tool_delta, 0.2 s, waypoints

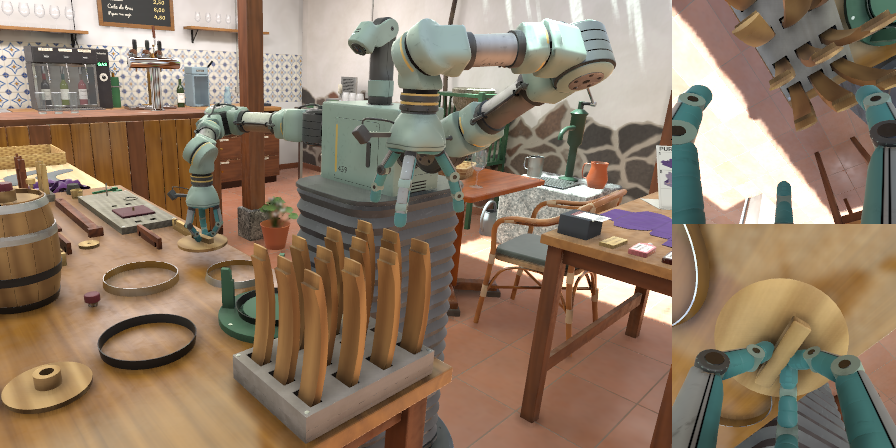R -363 473 1369, 0 100 -1, 62 1 79, 11, tips 0 -19 146, 6 9 142, -6 9 142. L 130 212 796, 0 100 0, -65 0 76, 142, tips 0 82 147, 71 -41 147, -71 -41 147. Base. Camera 545, 1 30 95, 100 -3 0

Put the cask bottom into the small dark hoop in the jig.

R434481473499500495489t500521489i486487489m513487489 L501499500500500500500
